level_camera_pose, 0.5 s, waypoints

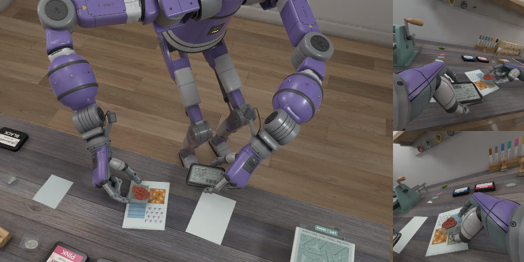R -172 845 467, 74 61 -29, -36 -1 -93, 30, tips 15 15 124, 14 75 125, 6 45 63, -10 43 55. L 40 814 490, -69 71 17, 24 0 97, 44, tips 15 -5 124, 15 -86 125, 6 -43 65, -10 -41 58. Camera 878, 0 78 62, 100 0 0
R457711367574561471464499407030t500500500i500500500m500500500r500500500 L510703372431571517524500597044t500500500i500500500m500500500r500500500

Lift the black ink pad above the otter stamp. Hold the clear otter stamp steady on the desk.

R465711370573561470463500407014t502530493i504472492 L512703372431571517524500597029t500492500i500507500
